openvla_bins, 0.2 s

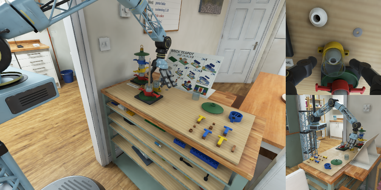R 99 -90 999, -12 93 34, 76 31 -57, 74, tips 0 -50 175, 30 124 157, 0 47 178, -30 123 159. Camera 471, 1 -88 -48

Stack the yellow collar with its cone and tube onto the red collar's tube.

128 131 130 109 116 138 124 128 128 128 128 128 128 128 128 128 128 128 128
